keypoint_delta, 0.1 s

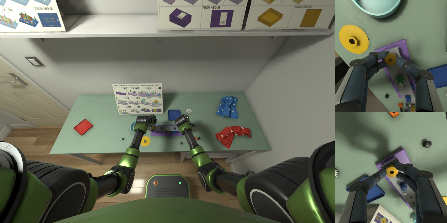R 124 916 429, 0 100 0, -44 1 -90, 18, tips 0 -18 145, 12 17 146, -12 17 147. L -124 916 431, 0 100 0, 44 0 90, 19, tips 0 19 145, 12 -18 147, -12 -16 146. Base. Head 0 57. Camera 1796, 0 84 54, 100 0 0

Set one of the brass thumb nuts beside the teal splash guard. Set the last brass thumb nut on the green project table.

R500493500493500487506499513t500512496i500492497m500490496 L499490499493500486507500514t500493498i500507498m500506498 B500500500
